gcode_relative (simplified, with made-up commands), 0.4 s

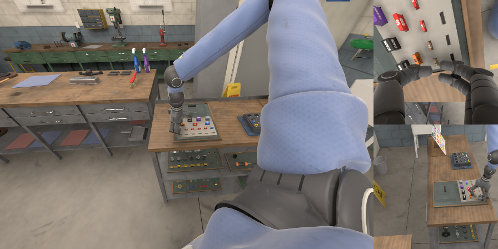R 655 -394 51, 19 -12 -98, -56 80 -21, 12, tips 0 -18 158, 15 16 160, -15 17 160. Base. Head -37 40. Camera 123 -58 611, 61 -46 -65, -61 -80 0

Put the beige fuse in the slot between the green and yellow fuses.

G91 G1 X2.0 Y-3.0 Z-14.3 A0.0 B0.0 C0.0 S12.9
